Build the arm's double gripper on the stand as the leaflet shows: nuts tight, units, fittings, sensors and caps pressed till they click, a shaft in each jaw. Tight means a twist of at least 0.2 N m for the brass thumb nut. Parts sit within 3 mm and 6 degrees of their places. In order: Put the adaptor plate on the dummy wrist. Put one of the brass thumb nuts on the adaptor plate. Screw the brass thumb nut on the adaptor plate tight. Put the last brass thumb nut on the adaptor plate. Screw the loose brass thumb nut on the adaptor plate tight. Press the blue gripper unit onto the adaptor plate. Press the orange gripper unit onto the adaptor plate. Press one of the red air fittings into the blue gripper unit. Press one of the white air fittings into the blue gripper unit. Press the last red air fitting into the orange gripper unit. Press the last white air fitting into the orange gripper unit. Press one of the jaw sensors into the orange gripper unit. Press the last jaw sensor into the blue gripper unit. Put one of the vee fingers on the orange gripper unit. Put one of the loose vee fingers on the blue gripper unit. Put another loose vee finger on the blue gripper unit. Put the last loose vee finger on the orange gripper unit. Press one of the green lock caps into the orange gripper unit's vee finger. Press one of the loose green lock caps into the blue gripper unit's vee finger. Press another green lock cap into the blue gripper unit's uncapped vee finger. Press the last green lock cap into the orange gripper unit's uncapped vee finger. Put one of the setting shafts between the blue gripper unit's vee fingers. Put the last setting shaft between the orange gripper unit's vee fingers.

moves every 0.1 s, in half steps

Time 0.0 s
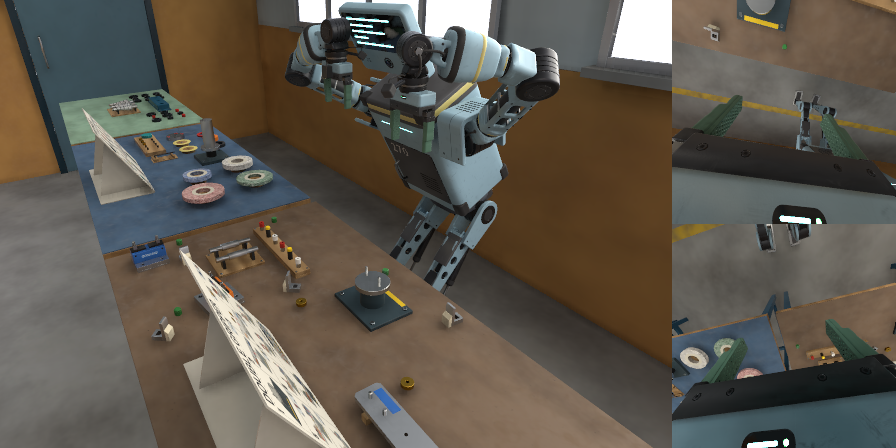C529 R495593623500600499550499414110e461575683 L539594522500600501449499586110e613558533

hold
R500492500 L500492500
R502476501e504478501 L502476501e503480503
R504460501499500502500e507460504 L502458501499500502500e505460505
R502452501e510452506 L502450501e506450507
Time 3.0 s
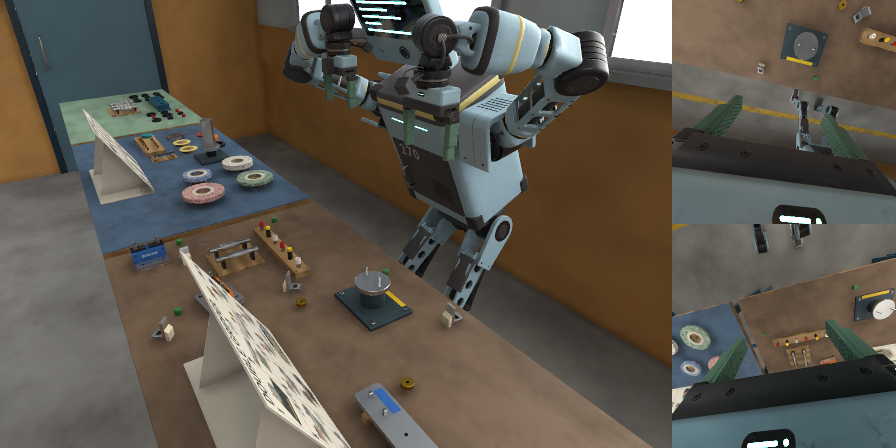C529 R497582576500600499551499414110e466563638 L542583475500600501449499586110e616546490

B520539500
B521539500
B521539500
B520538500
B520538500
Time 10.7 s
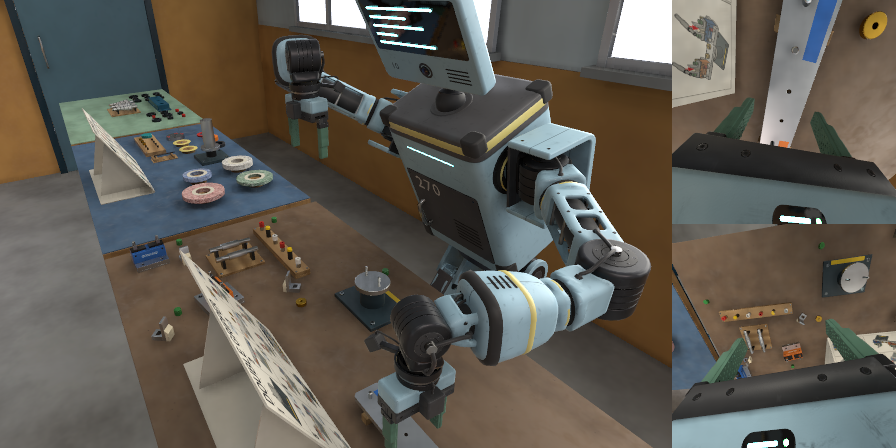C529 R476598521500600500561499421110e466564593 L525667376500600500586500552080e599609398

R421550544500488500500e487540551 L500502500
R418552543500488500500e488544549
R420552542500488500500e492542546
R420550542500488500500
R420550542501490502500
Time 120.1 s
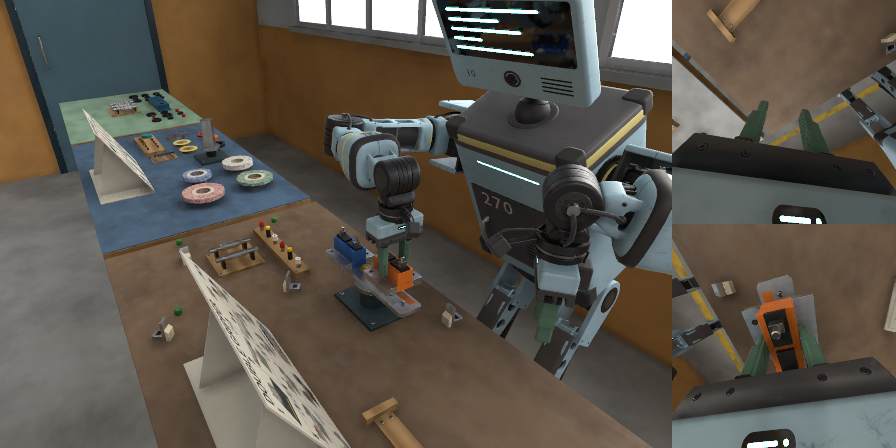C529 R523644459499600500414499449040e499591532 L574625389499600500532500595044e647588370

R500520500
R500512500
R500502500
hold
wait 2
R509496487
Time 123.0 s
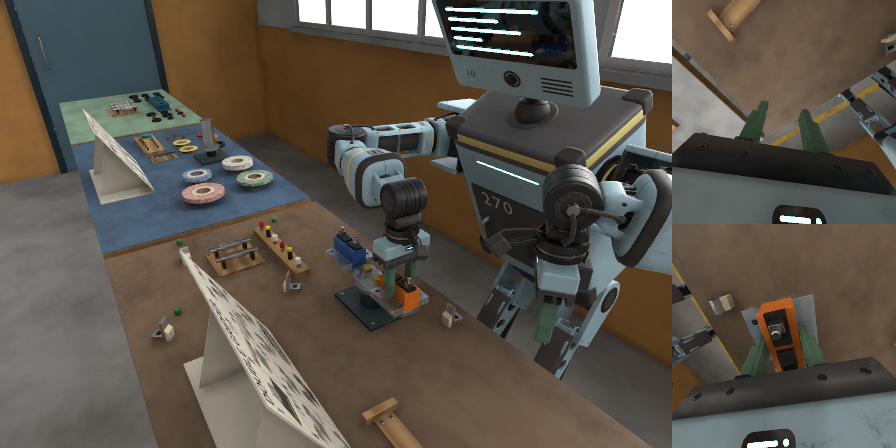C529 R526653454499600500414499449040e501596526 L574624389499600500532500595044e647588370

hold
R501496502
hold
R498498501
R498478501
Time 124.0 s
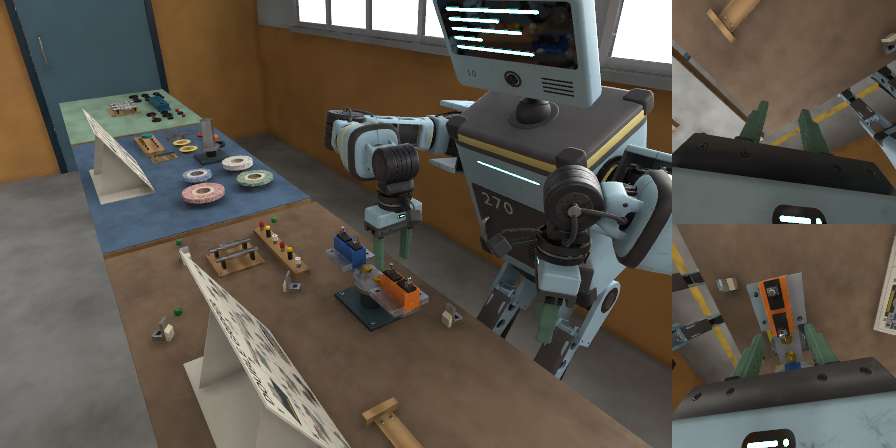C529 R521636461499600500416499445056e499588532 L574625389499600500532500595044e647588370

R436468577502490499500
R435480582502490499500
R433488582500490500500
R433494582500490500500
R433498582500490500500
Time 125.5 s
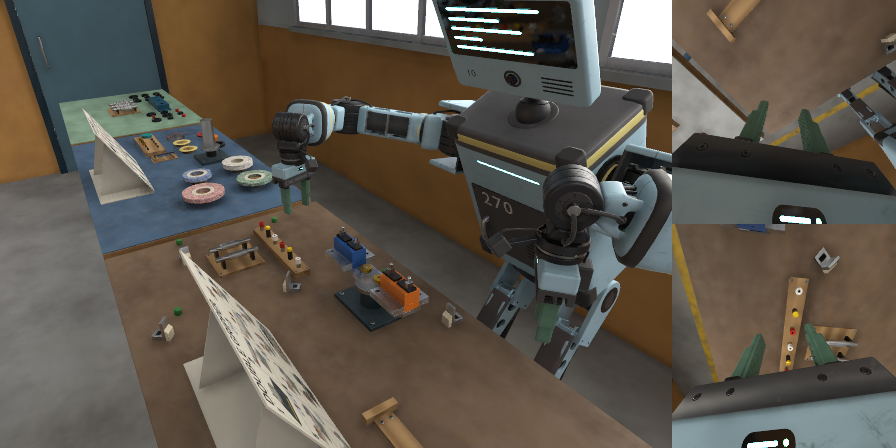C529 R465638528500600499436499423056e501595594 L574625389499600500532500595044e647588370

R435522580501490502500e515508531
R435524580500490500500e513508525
R435528580500490500500
R434532578501488502500
R436538577501488502500
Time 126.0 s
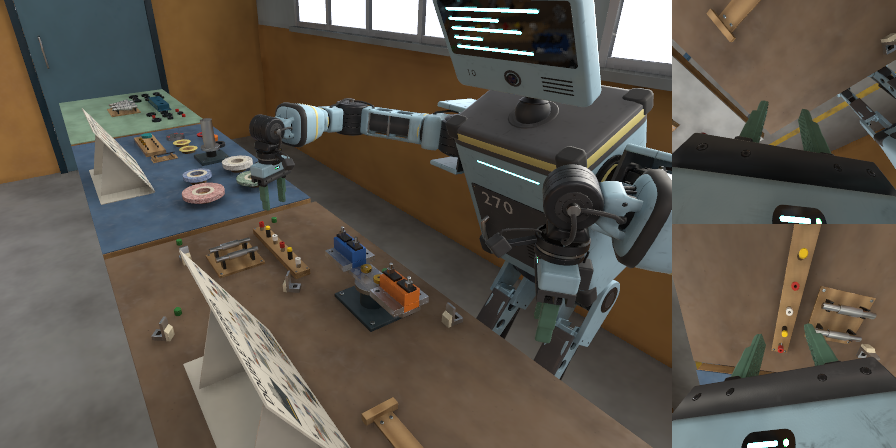C529 R447646550499600499444499417056e505598601 L574625389499600500532500595044e647588370

R439542574500490500500
R442550569502490499500
R451558557501490502500
R465562540501492502500
R481552522
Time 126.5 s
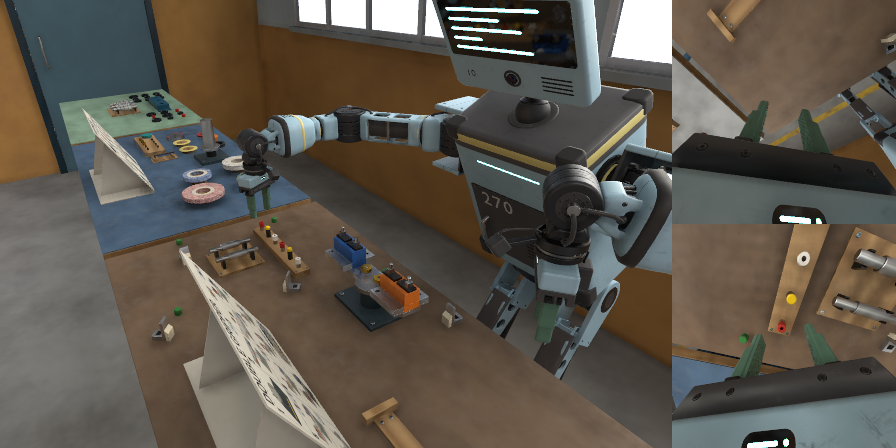C529 R434661566500600500451500413056e504603600 L574625389499600500532500595044e647588370

R493536506501498502500
R500518500
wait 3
R499500498
hold
hold
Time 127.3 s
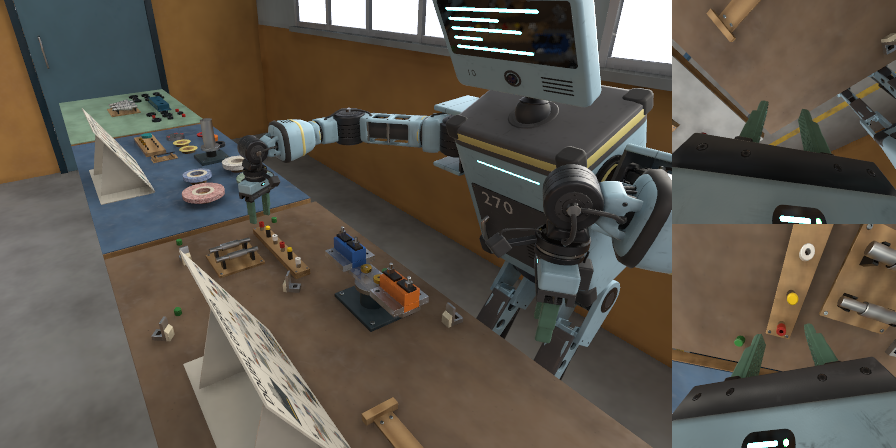C529 R434664566499600500452499412056e504605599 L574625389499600500532500595044e647587371

hold
R502520501500500500477
R505540503
R505542503
R502530501
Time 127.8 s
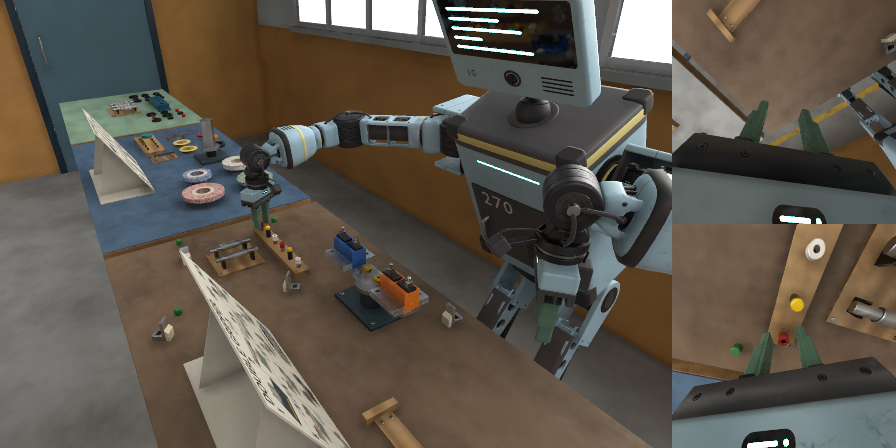C529 R435671566499600500452499412033e504607600 L574625389499600500532500595044e647588371

R500516500
R500506500
hold
hold
hold
R500498500500500500467
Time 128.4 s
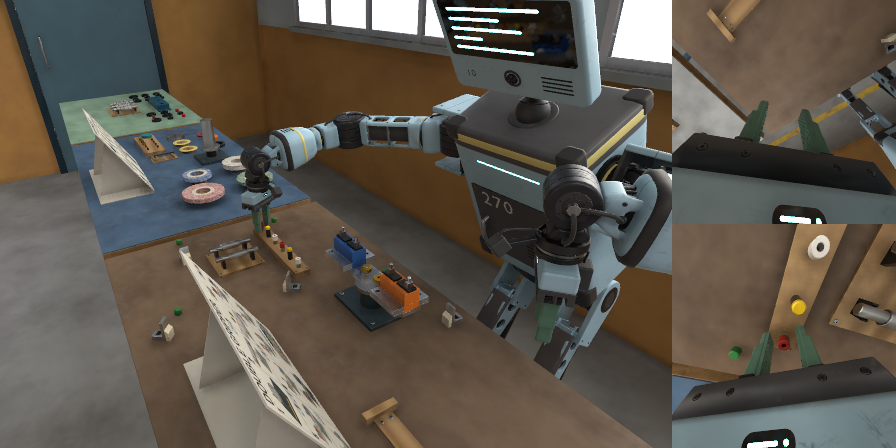C529 R435673567499600500452499412032e504607599 L574625389499600500532500595044e647587371

hold
R500500500
hold
hold
hold
R500488500
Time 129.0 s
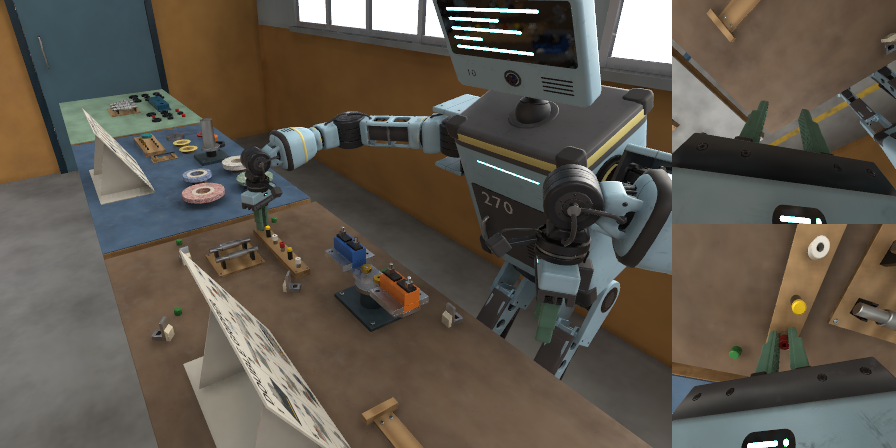C529 R435672567499600500452499412014e504607599 L574625389499600500532500595044e647587371

R500466500500498500500
R508442492500490500500e502474508
R523426479500480500500
R544424463499472498500
R559434451499470498500
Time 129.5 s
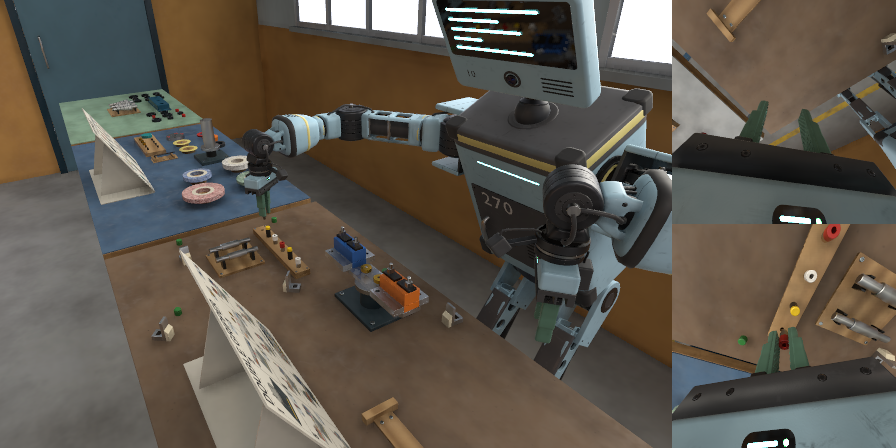C529 R440657562499600499464499407014e506602603 L574624389499600500532500595044e647588370

R569446442500468500500
R576456438500468500500
R579462433499468498500
R581468433501468498500
R583472430499468498500e496484493
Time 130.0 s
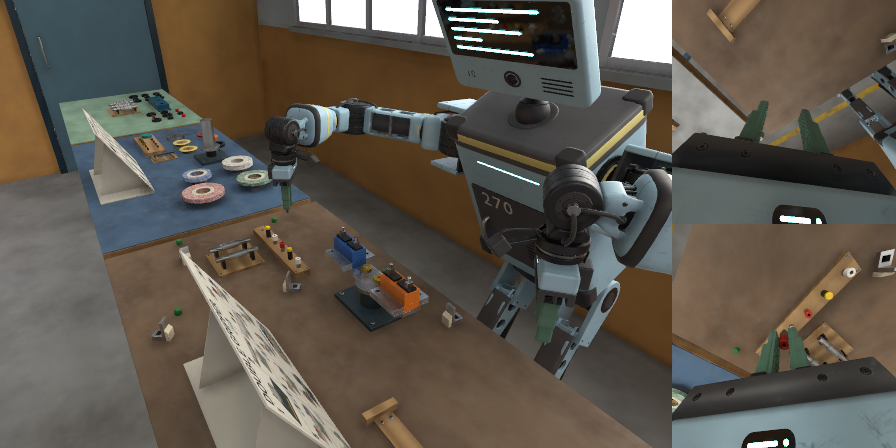C529 R460645545498600500494499400014e508599606 L574625389499600500532500595044e647588370

R583476430499468498500e492484488
R583480430499468498500
R585484430499466498500
R582484428499466498500
R582488428499468498500
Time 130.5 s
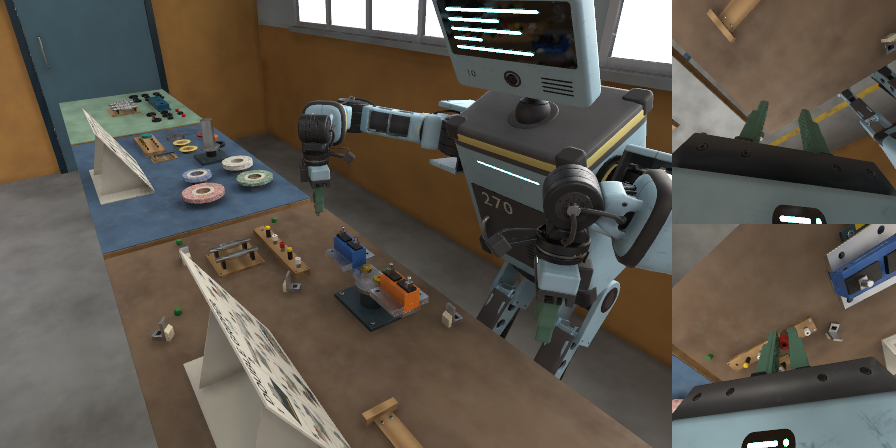C529 R483639526499600499525499403014e504596600 L574624389499600500532500595044e647588371

R583492430500468500500
R581494433500468500500e476488449
R571498440499472498500e479484446
R556504454499480498500
R535520470499486498500
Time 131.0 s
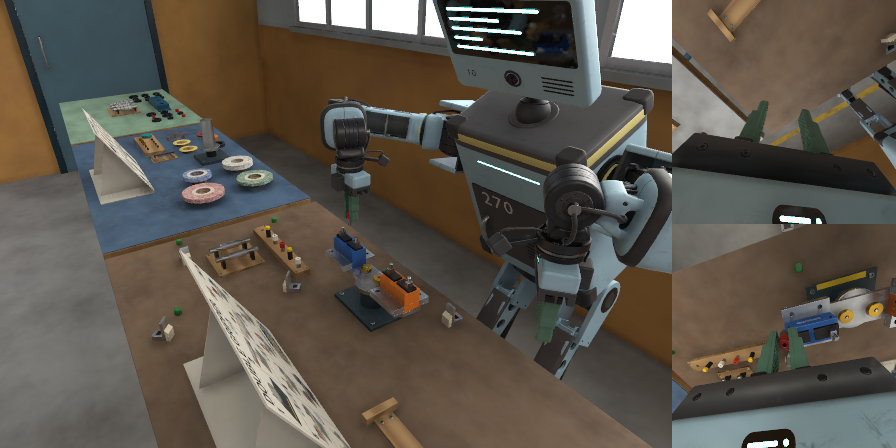C529 R503638510499600499549499413014e498593586 L574624389499600500532500595044e647587371

R515546488
R503550497
R500542500
R500526500
R500512500
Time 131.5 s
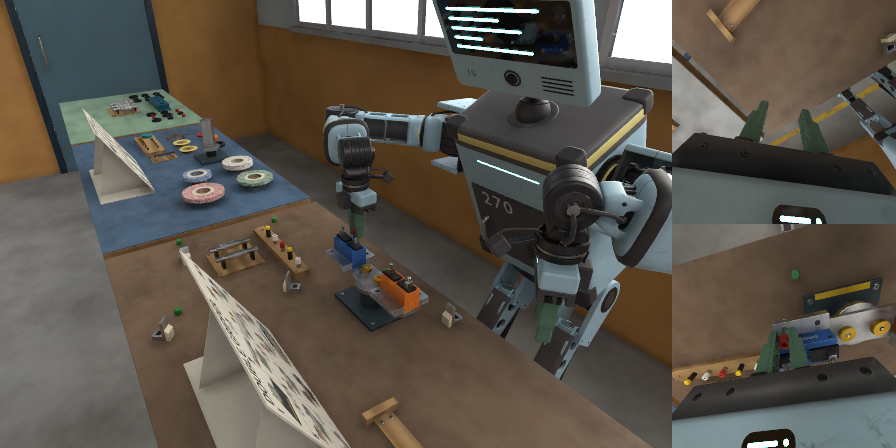C529 R505649508501600499552499414014e498598585 L574625389499600500532500595044e647587371

hold
hold
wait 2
R498504501
R498510501
R498516501
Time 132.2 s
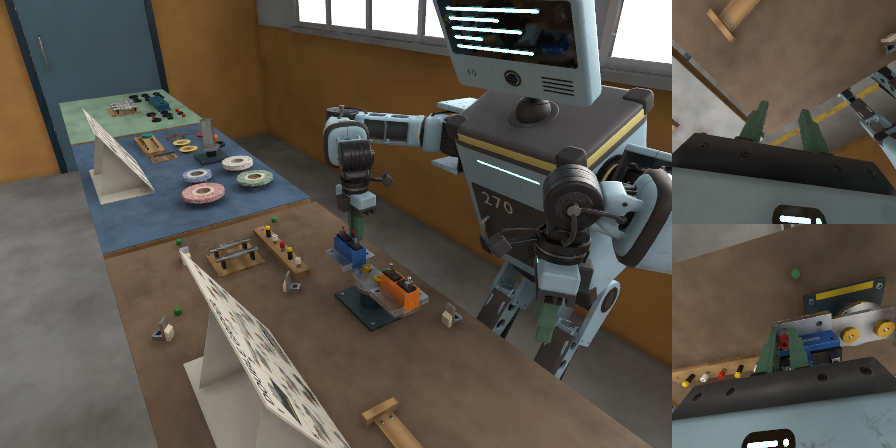C529 R505651508500600499552499414014e498599585 L574625389499600500532500595044e647587370

R500518500
R500522500
R498526501500500500500
R498512501
hold
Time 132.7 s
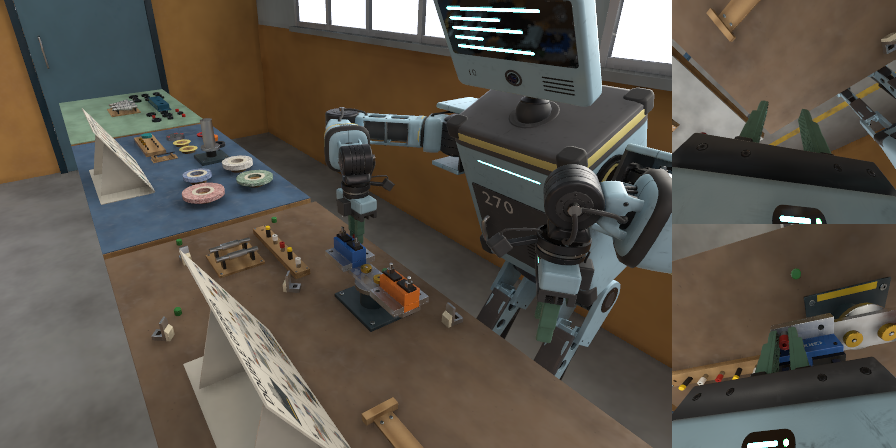C529 R505653508500600499552499414014e498600585 L574625389499600500532500595044e647587370

hold
R498504501
R498498501
R498496501
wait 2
R498496501500500500519
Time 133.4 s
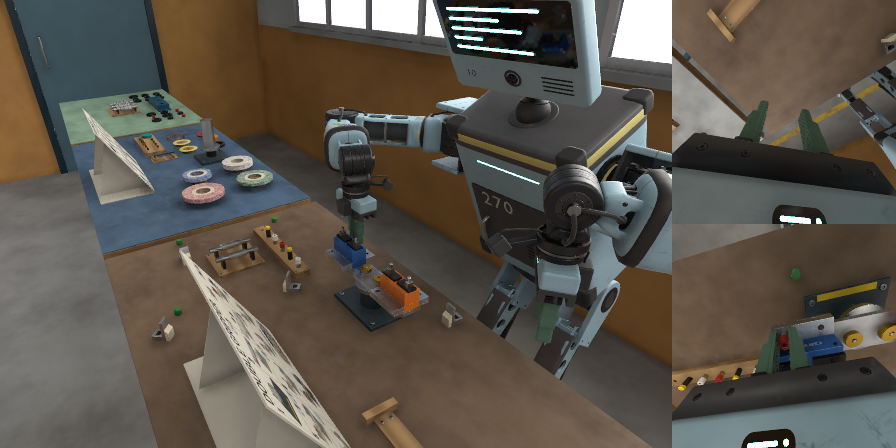C529 R505653508500600499552499415014e498600585 L574624389499600500532500595044e647587370

hold
hold
hold
R500496500
R500476500
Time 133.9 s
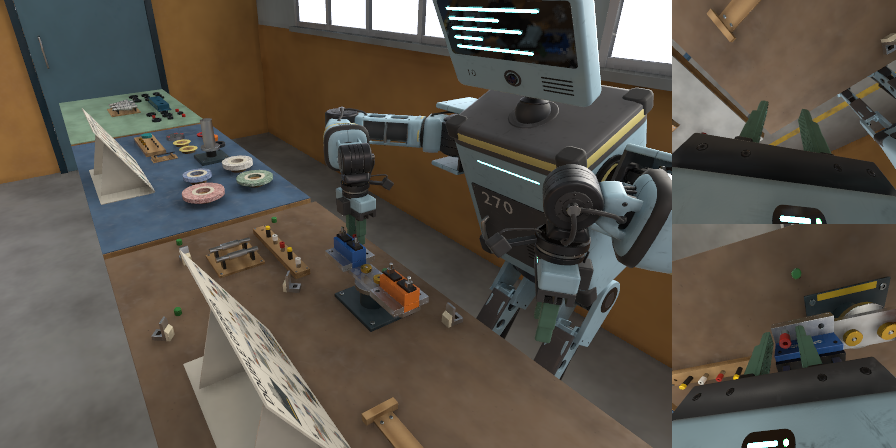C529 R505652508500600499552499414033e498600585 L574625389499600500532500595044e647587371

R500452500
R498434501e501464498
R495432503
R477444514
R454466531
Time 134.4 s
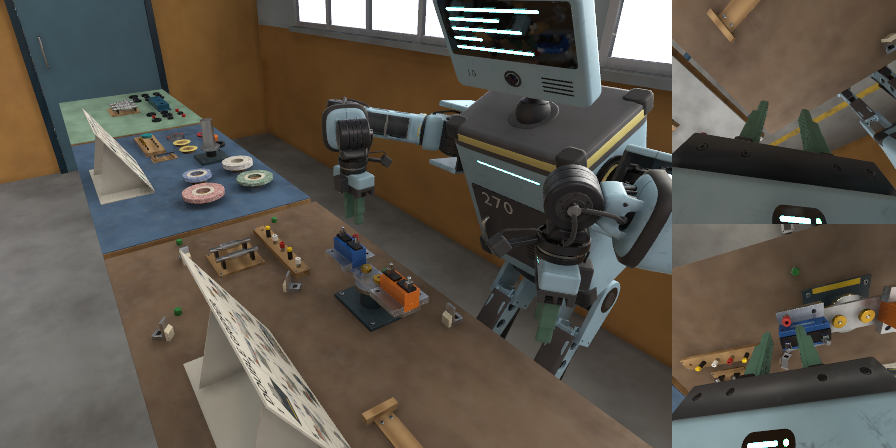C529 R503637509500600499552499415033e498593586 L574625389499600500532500595044e647588371

R431490545
R418506555
R412520559
R412528557
R414534556
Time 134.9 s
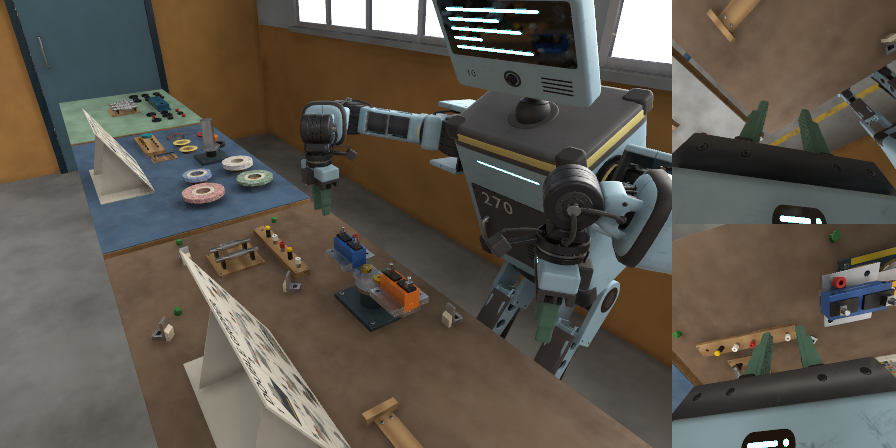C529 R481639523500600499552499414033e503597597 L574624389499600500532500595044e647588370

R416538556e513506524
R418540555e509506516
R417544553
R419552553
R422552550
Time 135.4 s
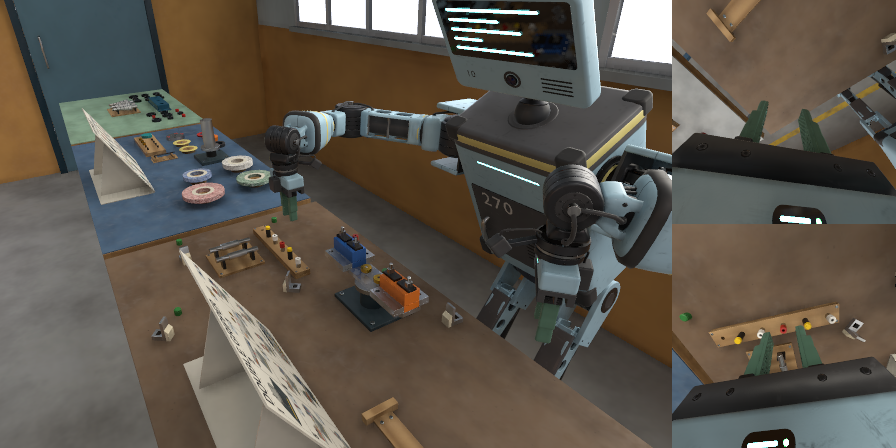C529 R458650539500600499552499414033e504600600 L574624389499600500532500595044e647588370

R437556542
R452554529
R473546516
R491534505
R498518499
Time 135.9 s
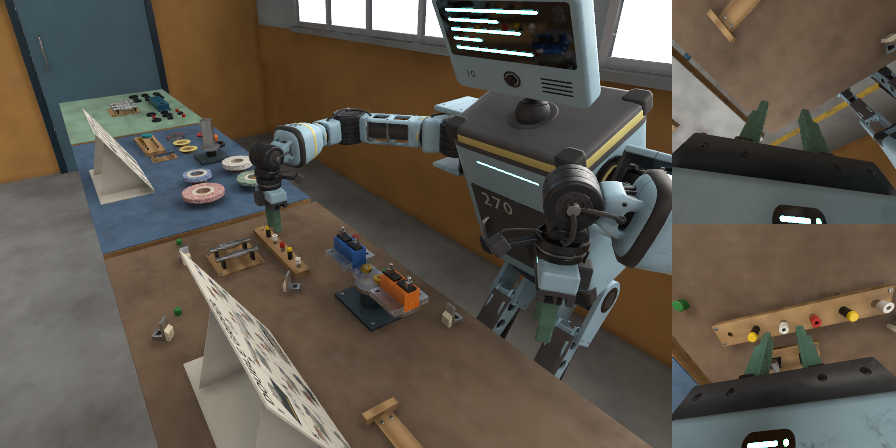C529 R447663546500600499552499415033e503604599 L574625389499600500532500595044e647588370

hold
hold
hold
hold
R502520501
R504538501
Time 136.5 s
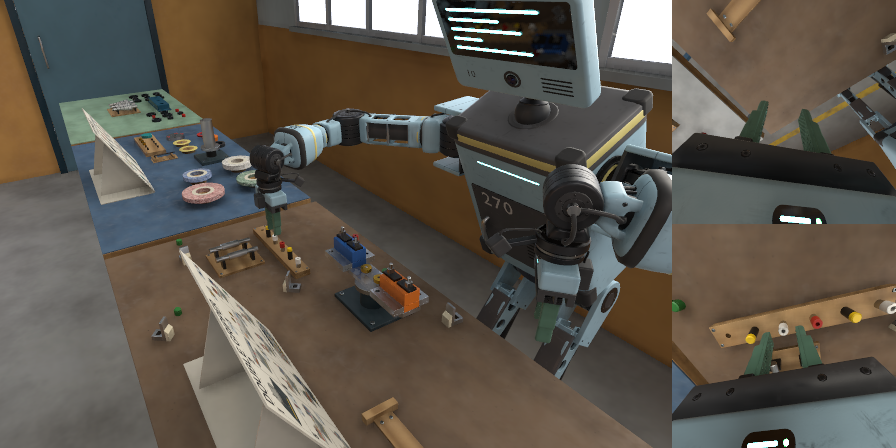C529 R447666546500600499552499415033e503605598 L574624389499600500532500595044e647588370

R502540501
R500532500
R500518500
hold
hold
hold
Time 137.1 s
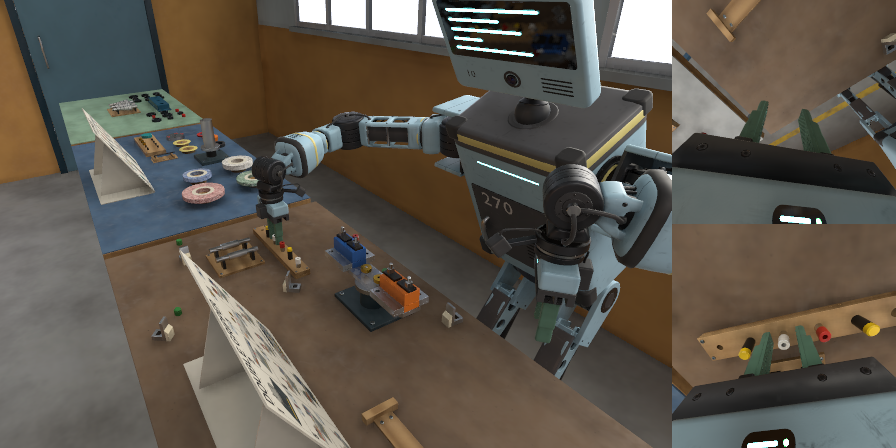C529 R448672546500600499552499415033e503607598 L574625389499600500532500595044e647588370

hold
R500500500500500500467
hold
hold
hold
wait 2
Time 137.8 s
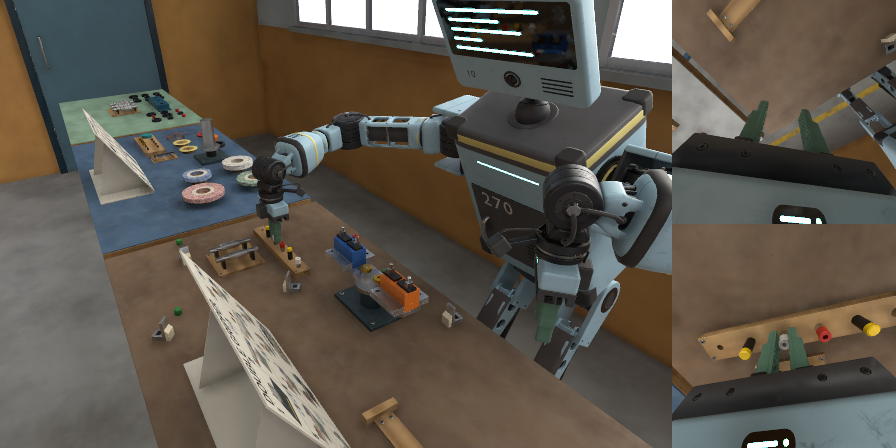C529 R448672546500600499552499414014e503607598 L574625389499600500532500595044e647588370

R500488500
R500470500
R512452499
R532442502e513476524
R554438500e520474534
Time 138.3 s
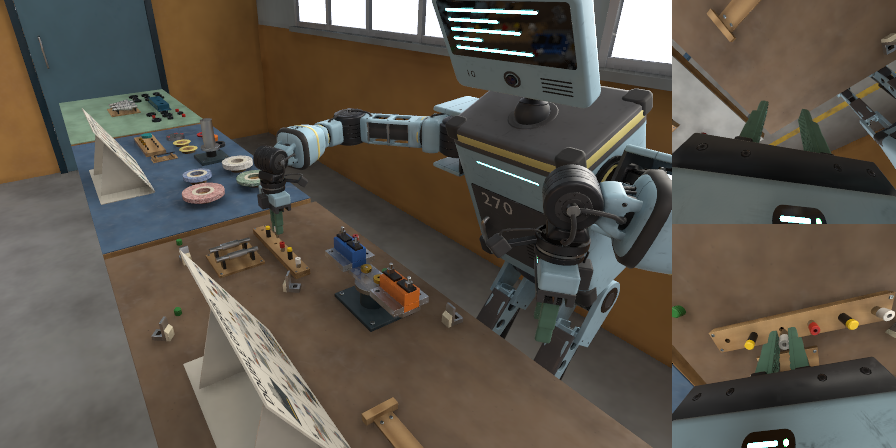C529 R451663546499600499552499414014e505604601 L574625389499600500532500595044e647588370

R573442495
R586448487
R590452480
R590456474
R588460466
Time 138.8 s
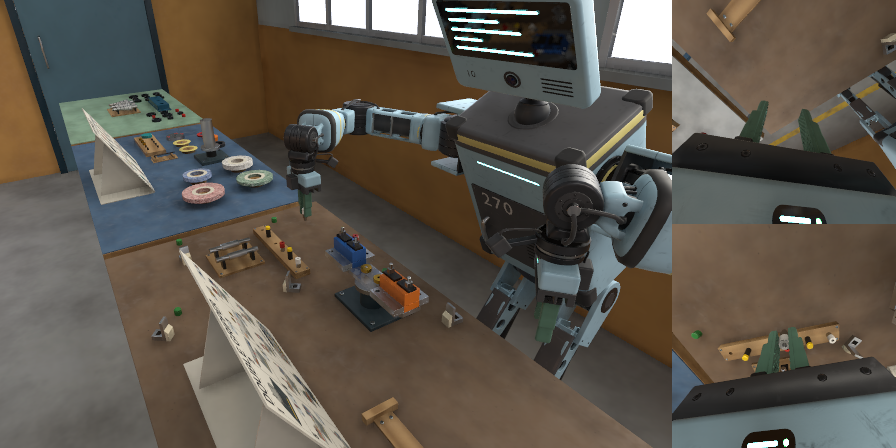C529 R473649542499600499552500414014e510600610 L574625389499600500532500595044e646588370

R586462456
R583464449
R579468439e477484467
R575472434e471480454
R570476427e466480443
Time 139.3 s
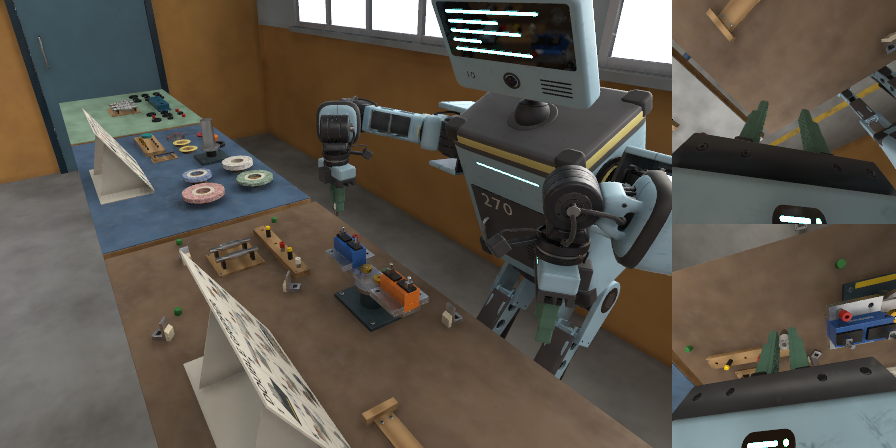C529 R496640528499600499552500414014e506597603 L574625389500600500532500595044e646588370

R561480419e462482427
R556488415e461484417
R548492408e464484406
R539504413e471492406
R527516424e479498423
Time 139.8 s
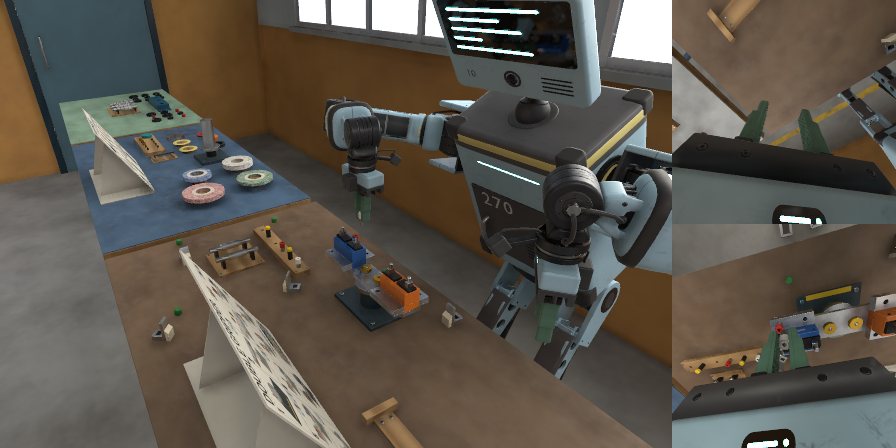C529 R510637504500600499552500414014e497592580 L574625389499600500532500595044e646588370

R517534448
R507548473
R500550494
R500540500
R500526500
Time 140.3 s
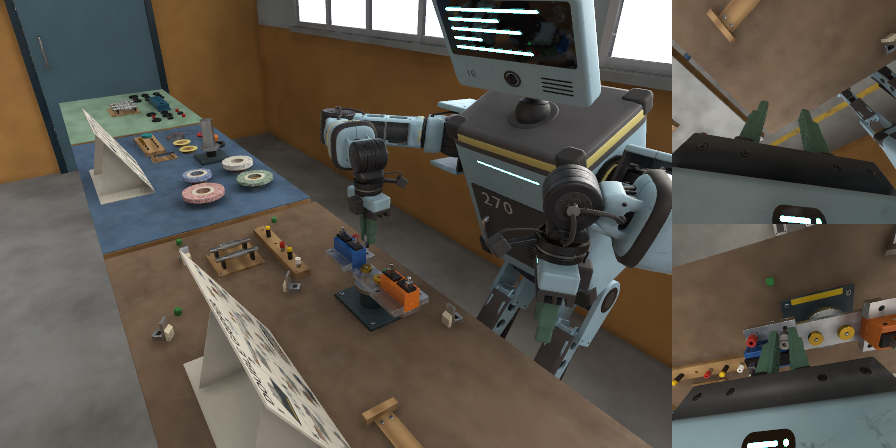C529 R512648497500600499552499414014e495597572 L574625389499600500532500595044e647588371

hold
hold
hold
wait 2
R498506499
R495510497
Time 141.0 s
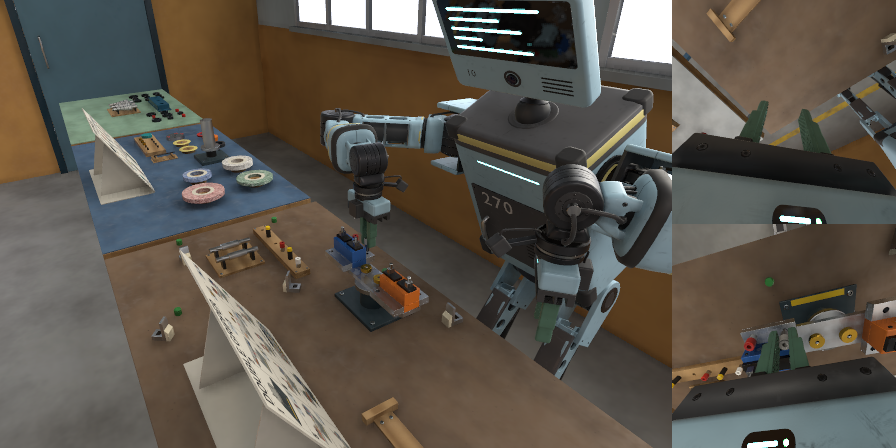C529 R512650497500600499552499414014e495598572 L574625389499600500532500595044e647588370

R496516499
R498518501
R500520500
R500526500
R498516501
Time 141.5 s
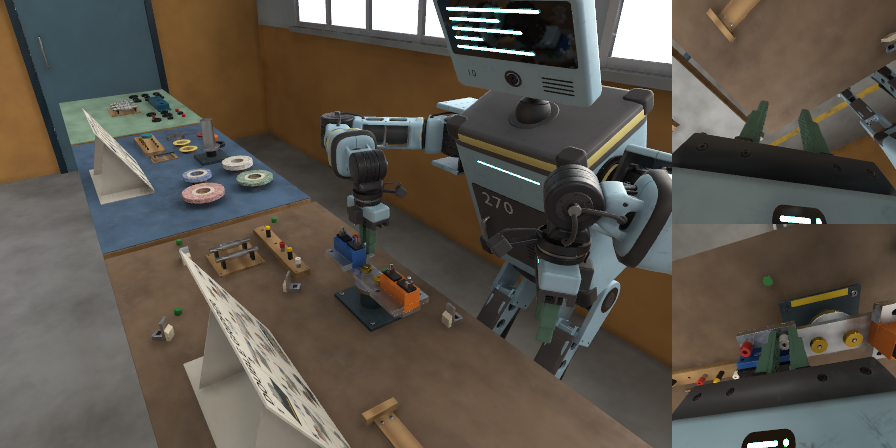C529 R512653497500600499552499415014e495600572 L574625389499600500532500595044e647588370

hold
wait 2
R498504501
R498498501
hold
hold
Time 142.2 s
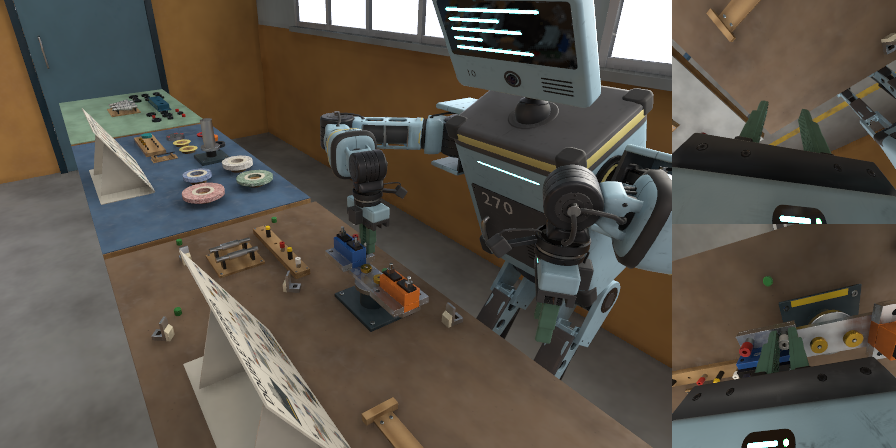C529 R512653497500600499552499415014e495600572 L574625389499600500532500595044e647588370

hold
hold
R498498501500500500519
hold
hold
R500498500
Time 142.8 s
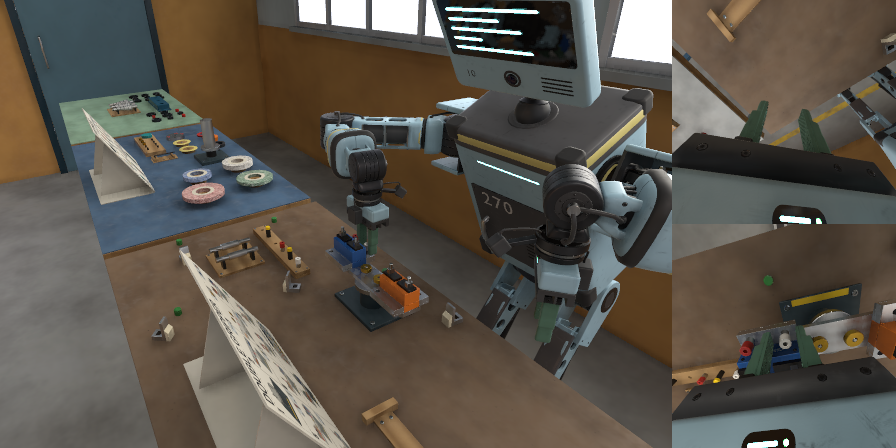C529 R512653497500600499552499415033e495600572 L574624389499600500532500595044e647588371

R500486500
R500462500
R499438502e502464501
R497418503
R484420510
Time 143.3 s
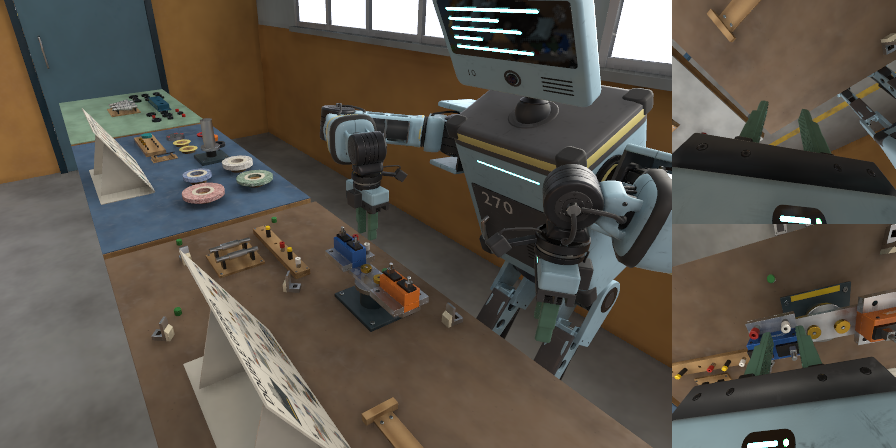C529 R511640497500600499552499415033e495593572 L574624389499600500532500595044e647587371

R463442524
R441468541
R421492552
R412512559
R412526559e516512552
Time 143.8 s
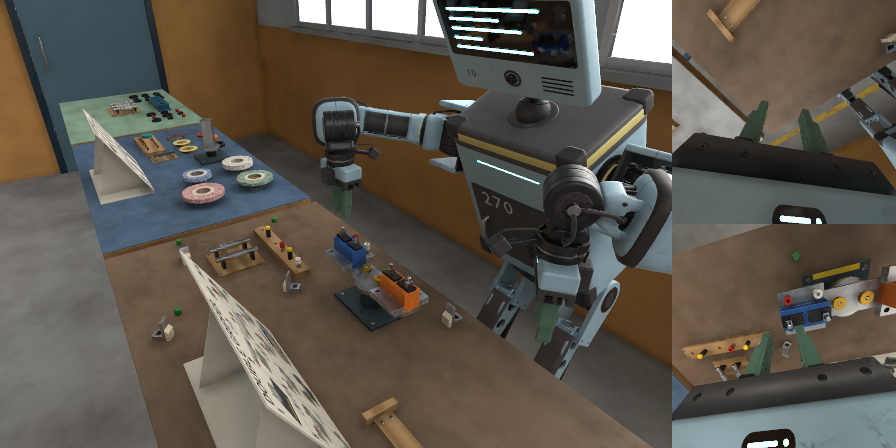C529 R494633508500600499552499415033e498593584 L574625389499600500532500595044e647588370

R414534556
R416540556
R418548555
R419550553
R421554552
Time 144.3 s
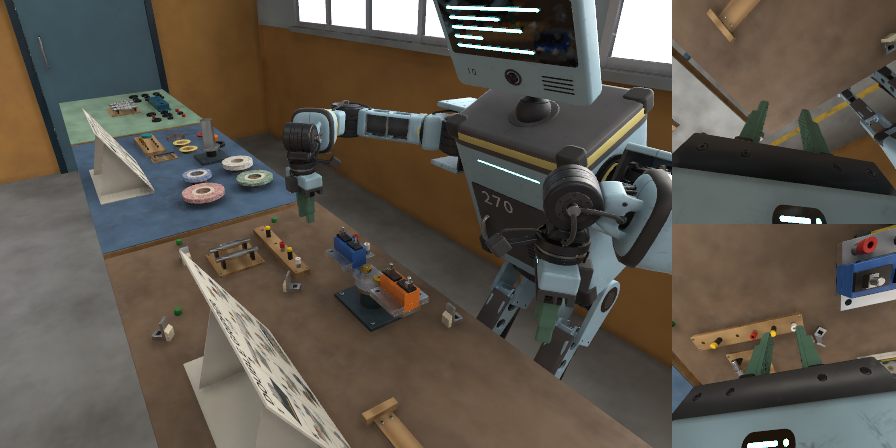C529 R471644524500600499552499415033e501598594 L574625389499600500532500595044e647587371

R422558550
R431560545
R444562538
R463554524
R484542509
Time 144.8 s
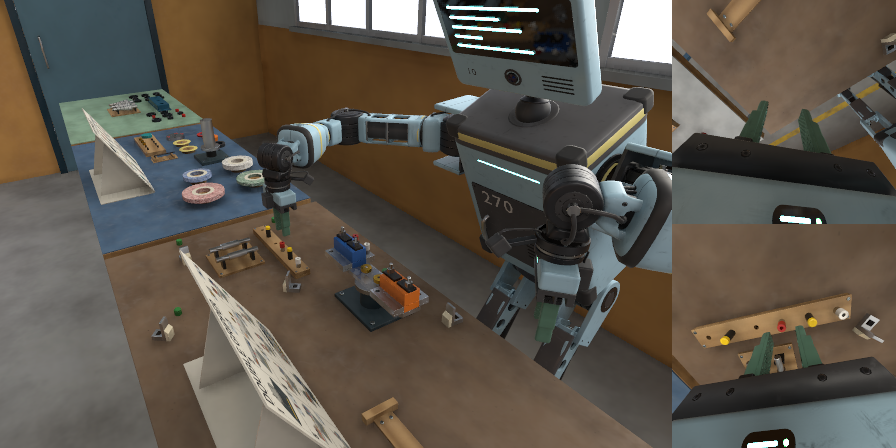C529 R454660535500600499552499415033e502604595 L574625389499600500532500595044e647587371

R496526501
R500512500
hold
hold
hold
hold
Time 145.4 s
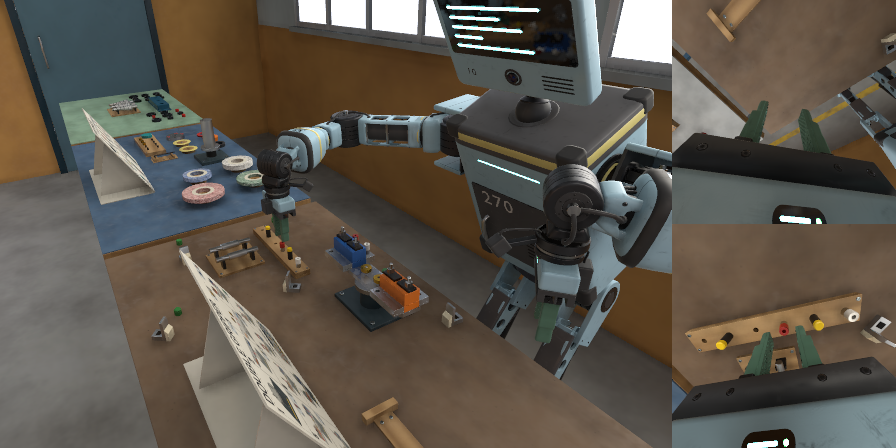C529 R454664535500600499552500415033e502605595 L574625389499600500532500595044e647587371

R502520499
R502540499e501506502
R500542500
R500530500
R500516500
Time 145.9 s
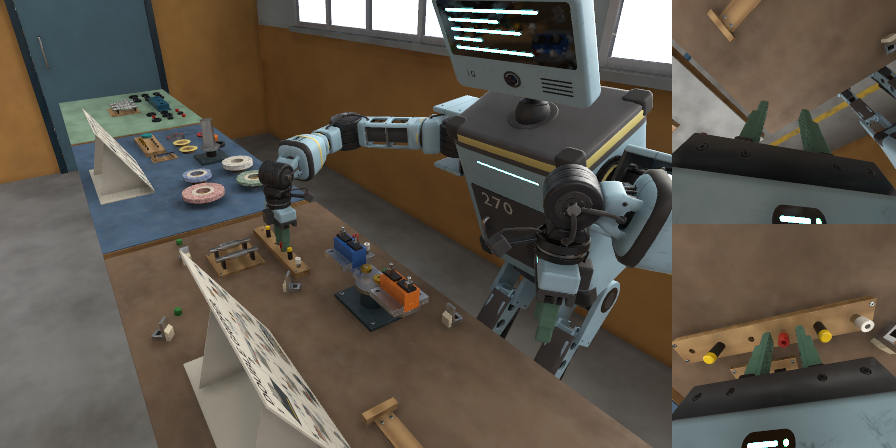C529 R454672535500600499552500415033e502607595 L574624389499600500532500595044e647588370

hold
hold
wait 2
R500500500500500500467
hold
hold
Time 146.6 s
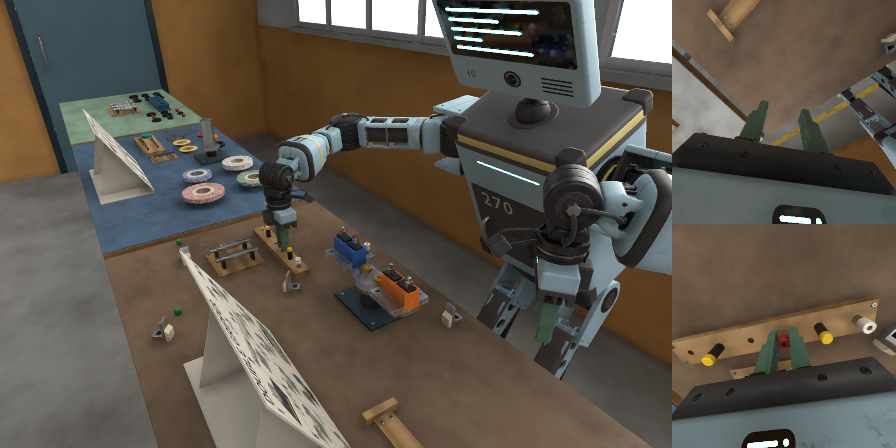C529 R454672535500600499552500415014e502607595 L574625389499600500532500595044e647588370

hold
R500488500
R500468500
R503440497
R508416492
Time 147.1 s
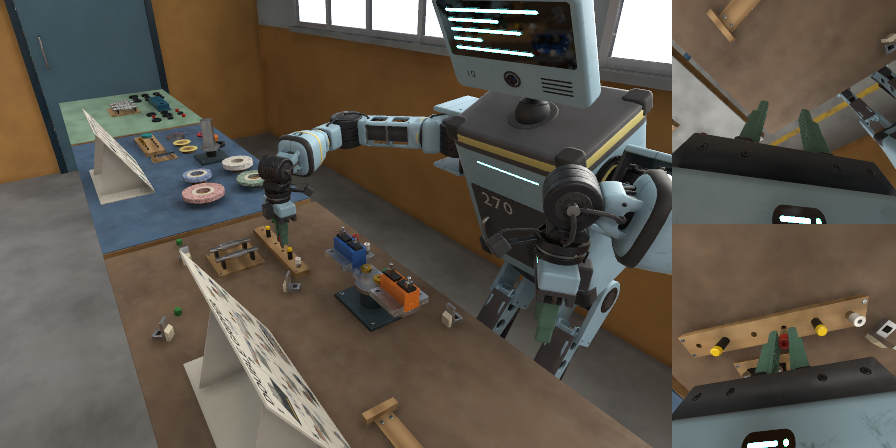C529 R454665535500600499552500415014e502605595 L574625389499600500532500595044e647588370

R519406485
R528406474
R540414462
R552422453e493466481
R560434447
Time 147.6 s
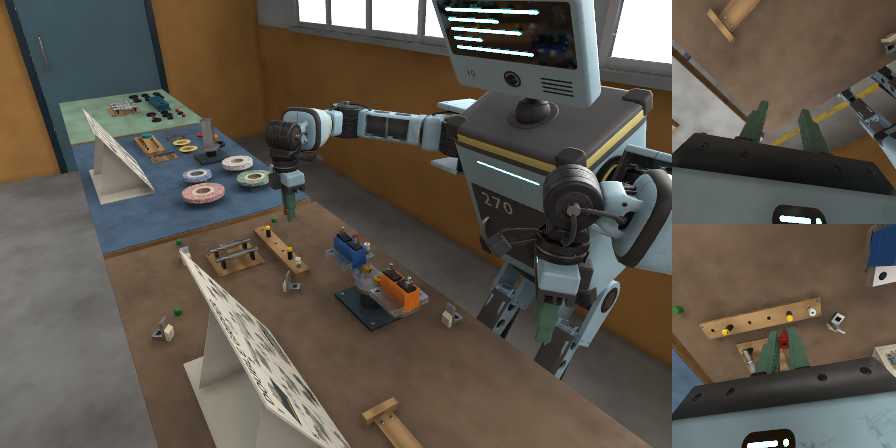C529 R463641527499600499552499415014e501597593 L574625389499600500532500595044e647588370

R565444441
R570456438
R573464433
R575474432
R574480430e487482452
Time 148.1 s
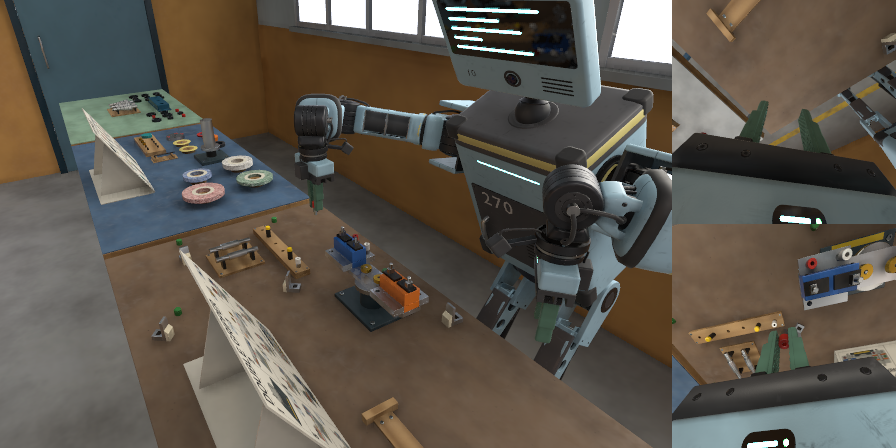C529 R483629509499600499552500415014e498592583 L574625389499600500532500595044e647588371

R576486430e488476441
R578492429
R578496427
R578504429
R576508430
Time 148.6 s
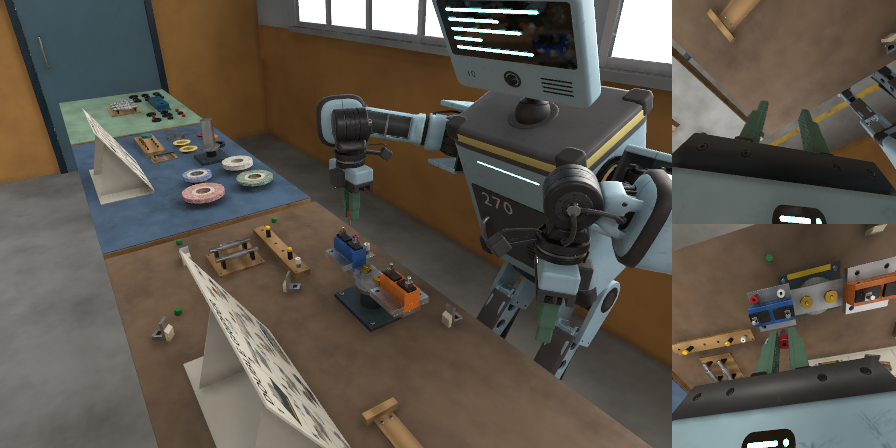C529 R504628490500600499552500415014e495588565 L574625389499600500532500595044e646588370

R578512429
R576518430e505492418
R575524432e509492419
R570534436
R562544444
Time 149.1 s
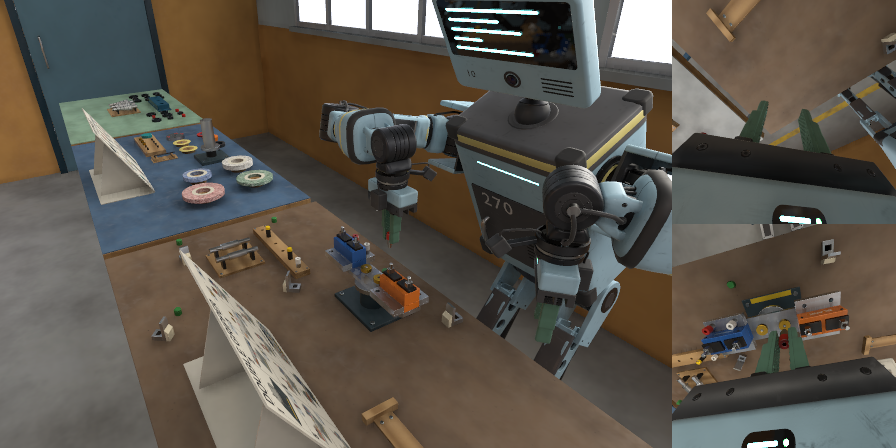C529 R525634471500600500552500415014e497587542 L574625389500600500532500595044e646588370

R545550459
R523558479
R507556494
R502544499
R500526500
